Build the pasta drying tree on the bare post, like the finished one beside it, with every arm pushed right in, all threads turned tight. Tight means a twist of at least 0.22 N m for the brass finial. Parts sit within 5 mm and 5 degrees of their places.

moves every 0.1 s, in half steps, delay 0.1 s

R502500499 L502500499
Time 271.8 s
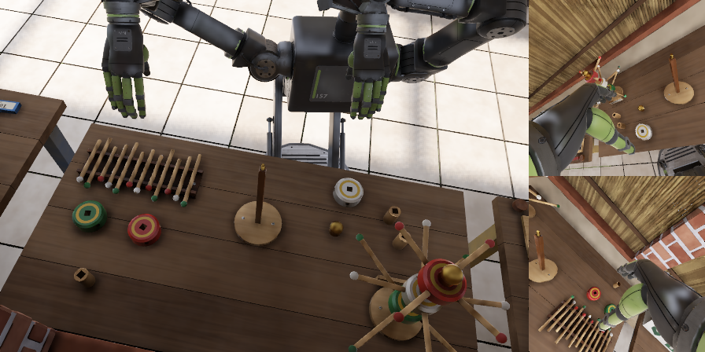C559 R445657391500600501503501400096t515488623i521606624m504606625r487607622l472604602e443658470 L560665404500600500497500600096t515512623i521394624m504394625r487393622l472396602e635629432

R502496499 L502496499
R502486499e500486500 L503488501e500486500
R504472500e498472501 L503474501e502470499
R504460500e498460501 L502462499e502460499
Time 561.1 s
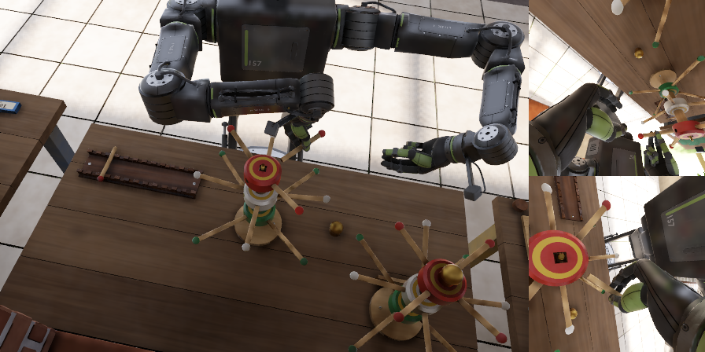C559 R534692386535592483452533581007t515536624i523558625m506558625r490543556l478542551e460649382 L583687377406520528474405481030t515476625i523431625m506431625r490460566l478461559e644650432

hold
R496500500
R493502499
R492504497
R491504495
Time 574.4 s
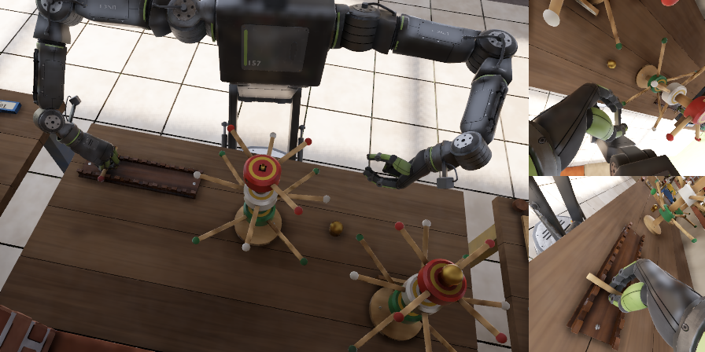C559 R392762415495600501598505482007t515536624i524558626m506559625r490542556l478542551e382662467 L576699378413521545492404528030t515476625i523431625m506431625r490460566l478461559e646658434

hold
R502494499
R502486499
R502470499
R507456497501502502500
R524444485499506503500
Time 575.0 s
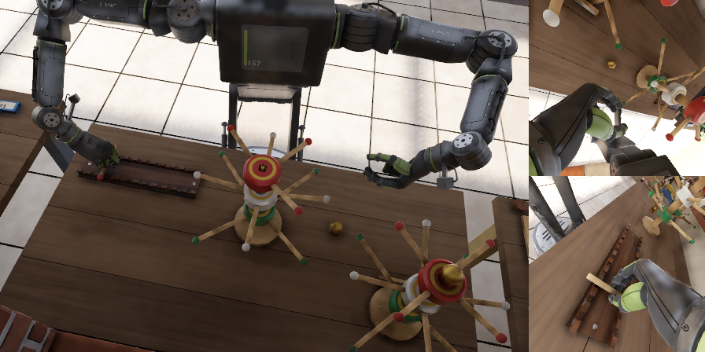C559 R393759415495600501598505482007t515536624i524558626m506559625r490542556l478542551e382660469 L576699378413521545492404528030t515476625i523431625m506431625r490460566l478461559e646658434

R541438470499510503500
R562436457499514503500
R574436446499516503500
R578434440499518503500
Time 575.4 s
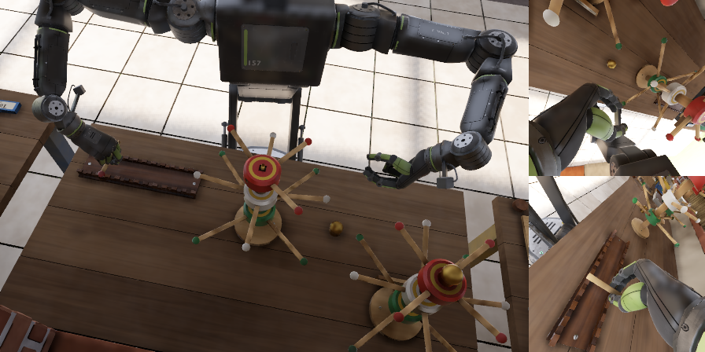C559 R401745408493600501597507475007t515536624i524558626m506559625r490542556l478542551e383657473 L576699378413521545492404528030t515476625i523431625m506431625r490460566l478461559e646658434

R580432439499520503500
R578432440498520501500
R580432439498520501500
R578432440498518501500
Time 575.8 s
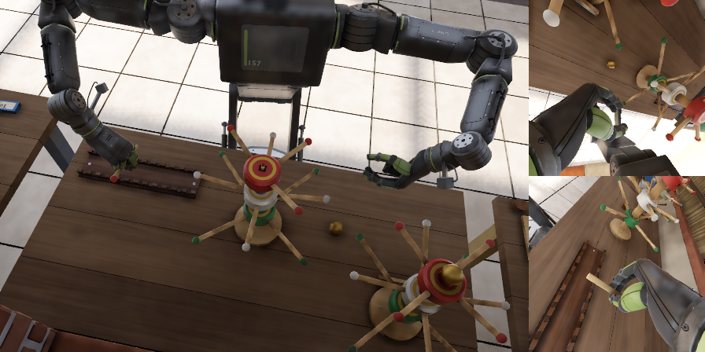C559 R418730394491600501592509462007t515536624i524558626m506559625r490542556l478542551e382658469 L576699378413521545492404528030t515476625i523431625m506431625r490460566l478461559e646658434

R577432438498518501500
R577432438496520502500
R578434440494520501500
R578436440494520501500
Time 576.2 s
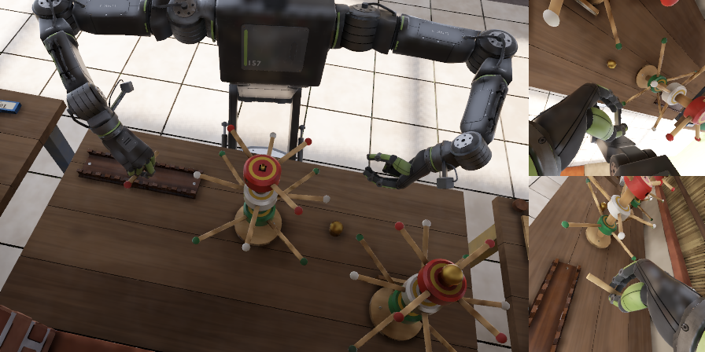C559 R435715380489599500586509449007t515536624i524558626m506559625r490542556l478542551e382663455 L576699378413521545492404528030t515476625i523431625m506431625r490460566l478461559e646658434

R580438439494520501500e523508397
R583440440494522501500e530498396
R585442440492522501500
R589446440490522502500
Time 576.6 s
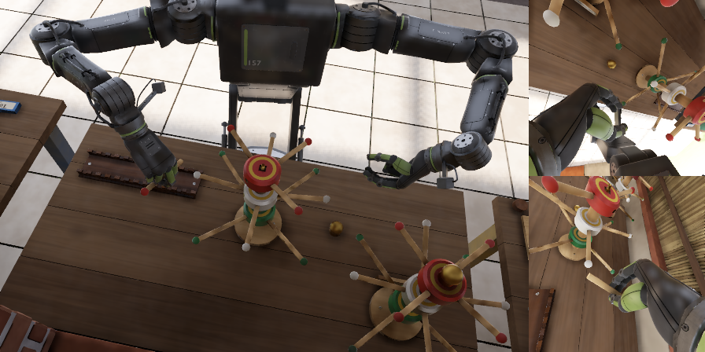C559 R453701366488599497577507436007t515536624i524558626m506559625r490542556l478542551e386666433 L576699378413521545492404528030t515476625i523431625m506431625r490460566l478461559e646658434

R591452443487524501500
R589464449487524501500
R585474459488520503500
R570490479490514502500
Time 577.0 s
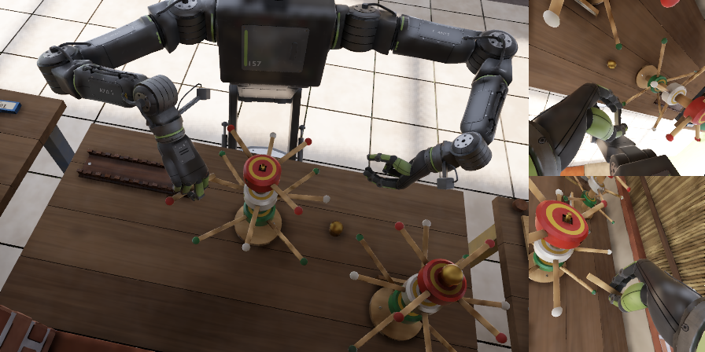C559 R473691353485599492564503423007t515536624i524558626m506559625r490542556l478542551e400663410 L576699378413521545492404527030t515476625i523431625m506431625r490460566l478461559e646658434

R552504498492510501500
R535510510
R522510514
R512508512
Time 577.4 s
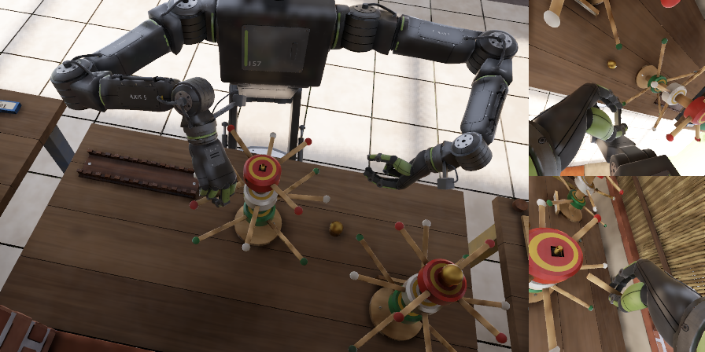C559 R485690350483598488558500418007t515536624i524558626m506559625r490542556l478542551e409662400 L576699378413521546492404527030t515476625i523431625m506431625r490460566l478461559e646658434

hold
R500500504
R499500503
hold
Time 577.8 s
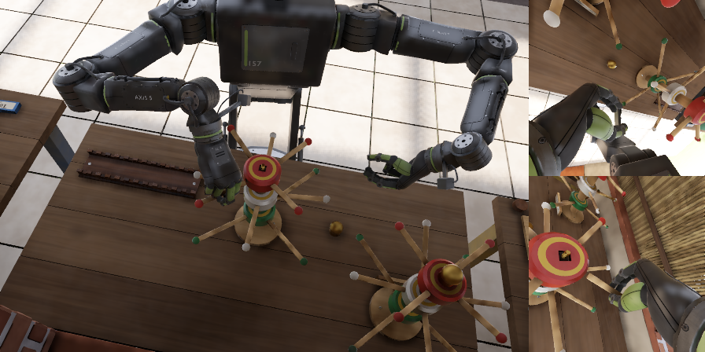C559 R487691351483598488558500419007t515536624i524558626m506559625r490542556l478542551e410662399 L576699378413521545492404527030t515476625i523431625m506431625r490460566l478461559e646658434

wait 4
R497500503
hold
R497500503
hold
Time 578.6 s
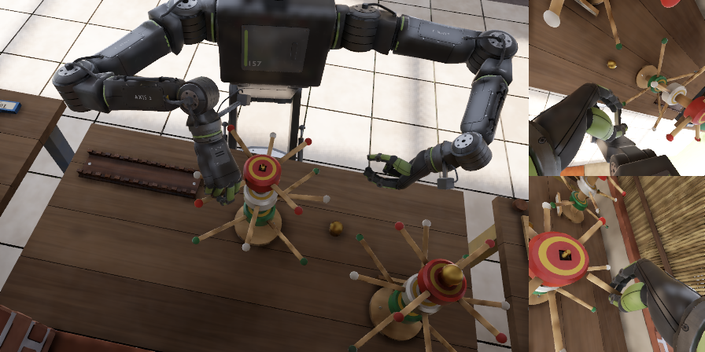C559 R487691352483598488558500419007t515536624i524558626m506559625r490542556l478542551e410662400 L576699378413521545492404527030t515476625i523431625m506431625r490460566l478461559e646658434

hold
R497500503
R496502506
R496502506498502501500
Re498494501
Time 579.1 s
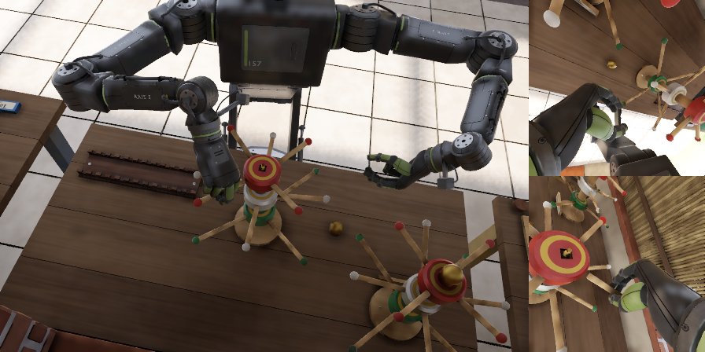C559 R486692352483598487558500418007t515536624i524558626m506559625r490542556l478542551e409663400 L576699378413521545492404527030t515476625i523431625m506431625r490460566l478461559e646658434

R499500503
hold
hold
R499500503
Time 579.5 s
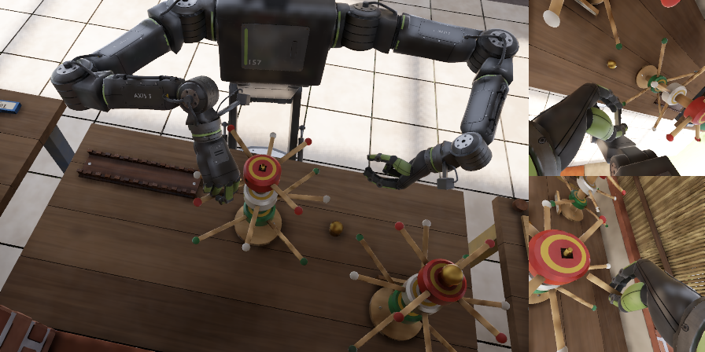C559 R486692352482598487557500418007t515536624i524558626m506559625r490542556l478542551e409662400 L576699378413521545492404527030t515476625i523431625m506431625r490460566l478461559e646657434

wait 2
R502500504
R502502505
R505502506
R505502506
R505500506
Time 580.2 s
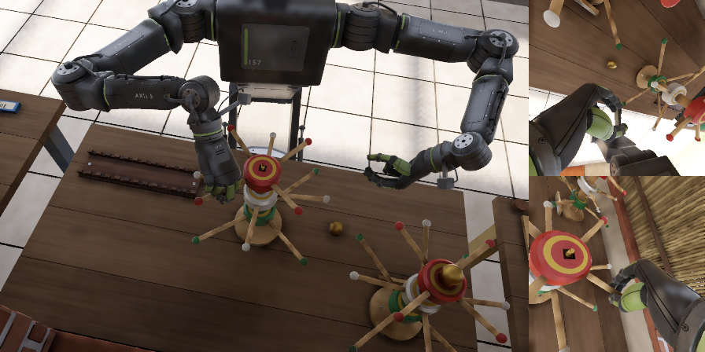C559 R487692353482598487557500418007t515536624i524558626m506559625r490542556l478542551e410662400 L576699378413521545492404527030t515476625i523431625m506431625r490460566l478461559e646657434

R504498505
R504498505
R502498505
R502498505
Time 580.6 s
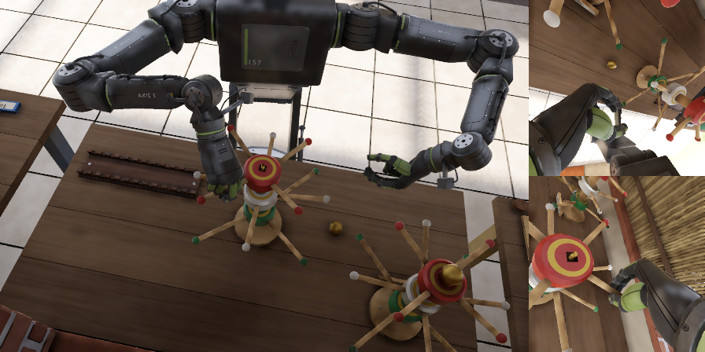C559 R488692354482598487557500418007t515536624i524558626m506559625r490542556l478542551e410662399 L576699378413521545492404527030t515476625i523431625m506431625r490460566l478461559e646657434

hold
R502498504
hold
R496500500
R492500497
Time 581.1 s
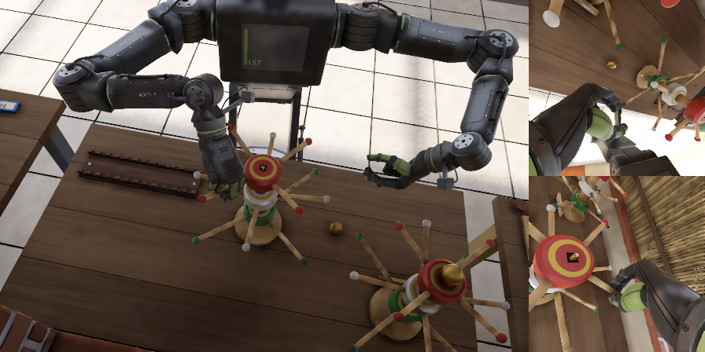C559 R488692354482598487557500418007t515536624i524558626m506559625r490542556l478542551e411662399 L576699378413521545492404527030t515476625i523431625m506431625r490460566l478461559e646657434

hold
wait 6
R498500501t501506498i499496499m500497499
R499500503t499500500i500499500m500499500
Rt500498500i500502500m500502500
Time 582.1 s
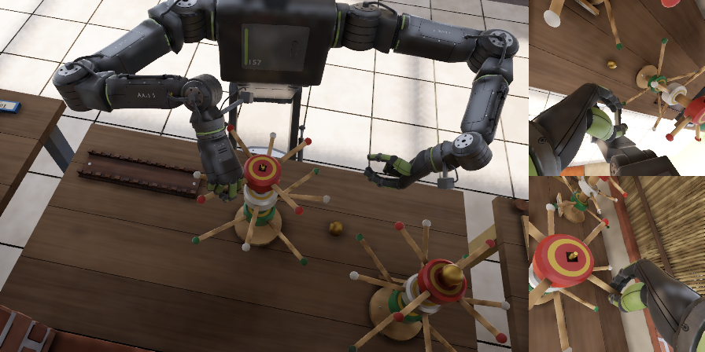C559 R488692354482598487557500418008t516536624i524559626m507559625r490542556l478542551e410662399 L576699378413521545492404527030t515476625i523431625m506431625r490460566l478461559e646657434

Rt500496500i500504500m500505500
Rt500496500i500505500m500505500
Rt500496500i500504500m500503500
Rr500498503l500499501
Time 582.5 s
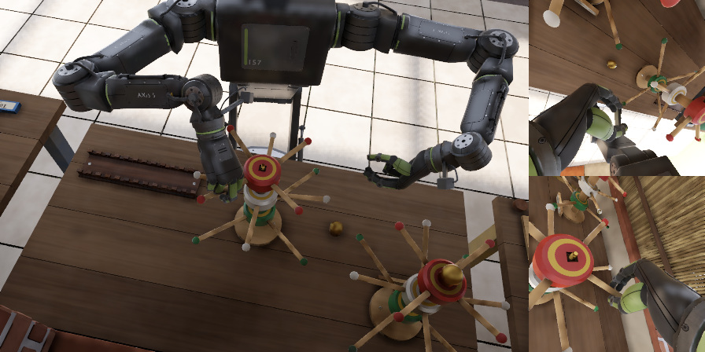C559 R488692354482598487557500418015t515532625i524562626m507563625r490542556l478542551e410662399 L576699378413521545492404527030t515476625i523431625m506431625r490460566l478461559e646657434

Rr500498506l501498505
Rr500499505l500498504
R498502501t500495500i499505500m500505500r500500503
R493502499t500494500r500500502l501498503
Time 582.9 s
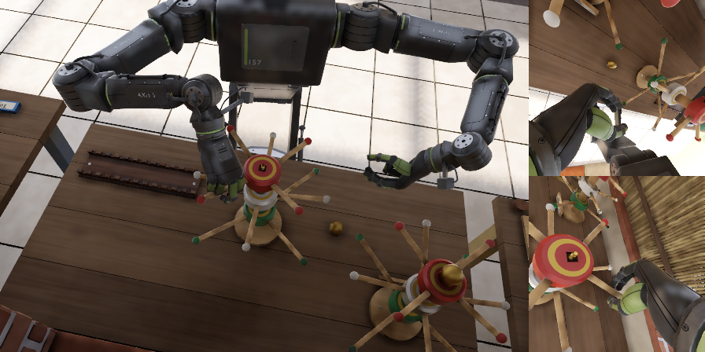C559 R488692354482598487557500418019t515530625i524564626m507564625r490540561l479540555e410662399 L576699378413521545492404527030t515476625i523431625m506431625r490460566l478461559e646657434

R484504494r500500502l501499503
R471508485m500502500r500500502
R458514475r500500502
R448516469r500500502l500500501
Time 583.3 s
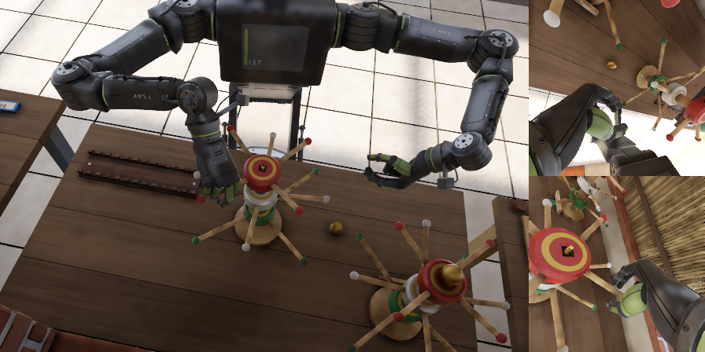C559 R485693352482598487557500418030t515524625i523569626m507569625r490540563l479538558e408663401 L576699378413521545492404527030t515476625i523431625m506431625r490460566l478461559e646657434

R447516465r500500502l500500501
R447522460
R450530459l500501501
R463544462
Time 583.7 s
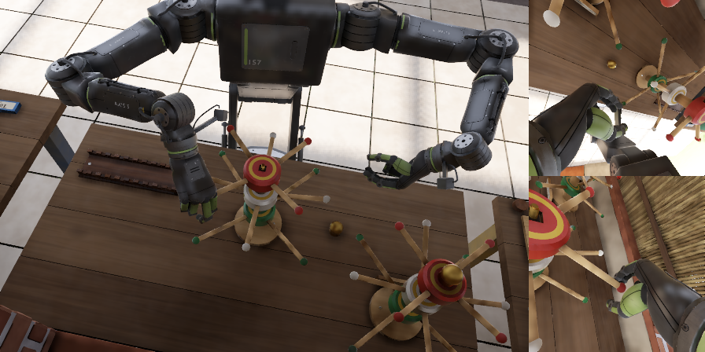C559 R473697344482598487557500418030t515524625i523569626m507569625r490540566l479538559e403666407 L576699378413521545492404527030t515476625i523431625m506431625r490460566l478461559e646657434

R475554465
R487554475e502514499
R496546482
R500530491
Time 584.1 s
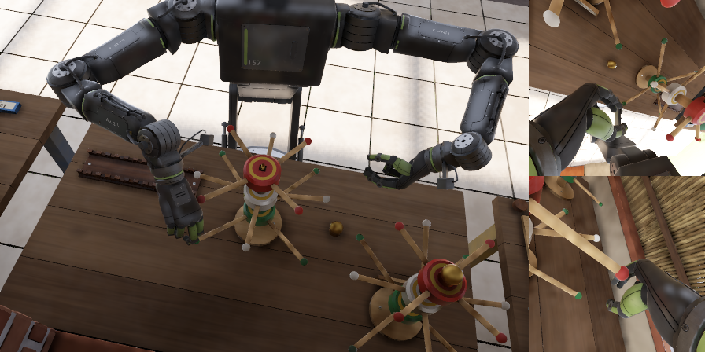C559 R467708336482598487557500418030t515524625i523569626m507569625r490540566l479539559e402670408 L576699378413521545492404528030t515476625i523431625m506431625r490460566l478461559e646658434

R501518497
hold
R500502500
hold
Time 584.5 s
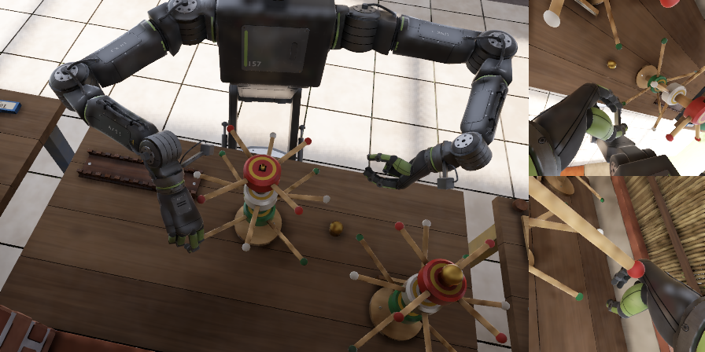C559 R467713334482598487557500418030t515524625i523569626m507569625r490540566l479539559e402672408 L576699378413521545492404527030t515476625i523431625m506431625r490460566l478461559e646658434

hold
hold
R502500505
R506500508
R511502510
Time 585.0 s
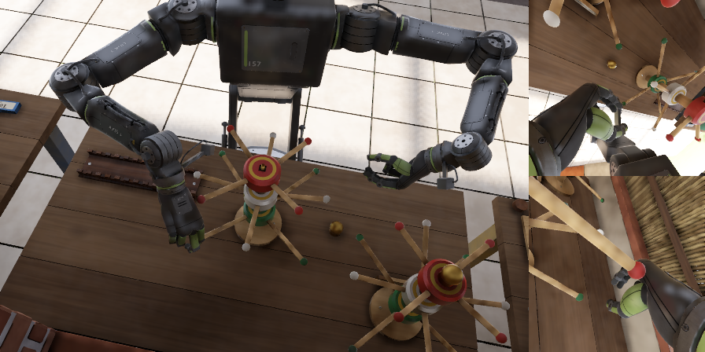C559 R468713335482598487557500418030t515524625i523569626m507569625r490540566l479539559e402672408 L576699378413521545492404527030t515476625i523431625m506431625r490460566l478461559e646658434

R517504512
R517504514
R517504512
R519504513
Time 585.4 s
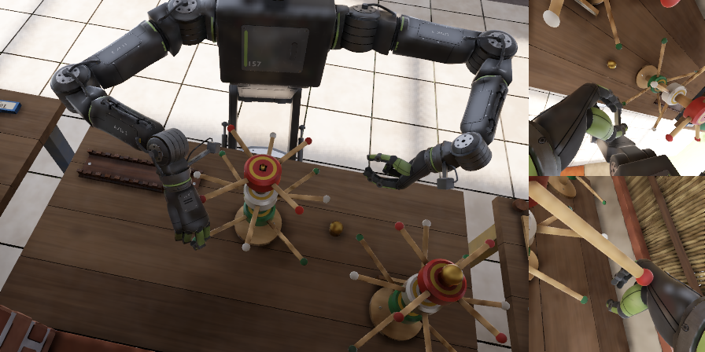C559 R470714337482598487557499418030t515524625i523569626m507569625r490540566l479539559e403672407 L576699378413521546492404527030t515476625i523431625m506431625r490460566l478461559e646658434

R524504518
R526504519
R528504518
R526506519
